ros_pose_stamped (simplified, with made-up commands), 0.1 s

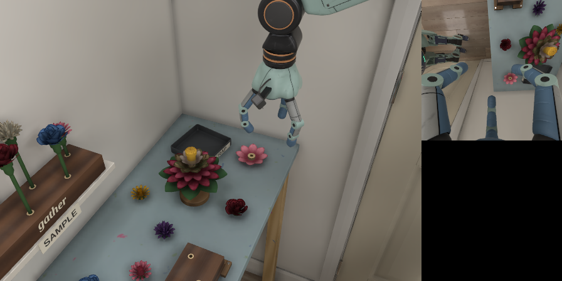R 416 214 284, 0 0 -100, 99 -16 0, 85, tips 0 -56 147, 42 24 147, -42 24 147. Base. Camera 1 717 790, 60 -48 -65, -65 -76 -3
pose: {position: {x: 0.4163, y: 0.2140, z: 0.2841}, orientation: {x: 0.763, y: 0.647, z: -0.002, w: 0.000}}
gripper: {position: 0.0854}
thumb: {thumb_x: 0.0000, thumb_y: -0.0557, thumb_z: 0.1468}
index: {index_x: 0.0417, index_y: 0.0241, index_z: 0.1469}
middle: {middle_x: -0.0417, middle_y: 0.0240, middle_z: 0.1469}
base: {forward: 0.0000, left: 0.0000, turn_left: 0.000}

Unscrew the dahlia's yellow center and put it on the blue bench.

pose: {position: {x: 0.4438, y: 0.2321, z: 0.2720}, orientation: {x: 0.893, y: 0.451, z: 0.002, w: 0.002}}
gripper: {position: 0.0672}
thumb: {thumb_x: 0.0000, thumb_y: -0.0477, thumb_z: 0.1468}
index: {index_x: 0.0317, index_y: 0.0181, index_z: 0.1469}
middle: {middle_x: -0.0317, middle_y: 0.0180, middle_z: 0.1469}
